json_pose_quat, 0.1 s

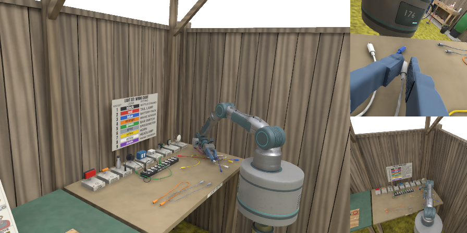R 427 -194 893, -69 63 -36, 63 77 13, 10. Base. Camera -196 1503 1619, 48 -85 -23, -87 -50 5
{"arm": {"position": [0.427, -0.194, 0.893], "rotation": [0.514, -0.242, -0.787, -0.239], "gripper": 0.010}, "base": [0.000, 0.000, 0.000]}

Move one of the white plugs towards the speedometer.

{"arm": {"position": [0.438, -0.201, 0.921], "rotation": [0.498, -0.295, -0.769, -0.273], "gripper": 0.005}}
